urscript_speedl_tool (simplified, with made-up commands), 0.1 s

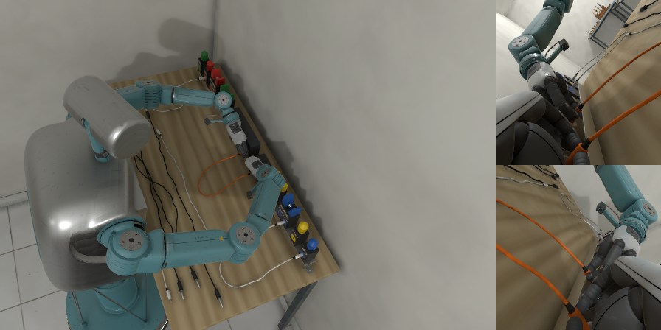R 162 1243 888, 11 95 29, -48 -20 85, 0, tips 19 37 106, 18 56 109, 7 45 63. L 123 1243 973, 35 90 -25, -36 37 85, 0, tips 18 -36 106, 18 -56 108, 6 -45 62. Base. Camera 1295, 9 80 60, 99 -11 0

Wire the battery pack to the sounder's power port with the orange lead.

right: speedl(in_tool([0.000, 0.000, 0.000, 0.00, 0.00, 0.00]), a=5)
right: rq_move(255)
right: set_thumb([-0.006, -0.071, 0.035])
right: set_index([-0.015, 0.070, 0.040])
right: set_middle([0.000, 0.000, 0.000])
left: speedl(in_tool([0.000, 0.000, 0.000, 0.00, 0.00, 0.00]), a=5)
left: rq_move(255)
left: set_thumb([-0.001, 0.052, 0.020])
left: set_index([-0.010, -0.060, 0.030])
left: set_middle([0.000, 0.011, 0.010])
set_base([0.000, 0.000, 0.00])
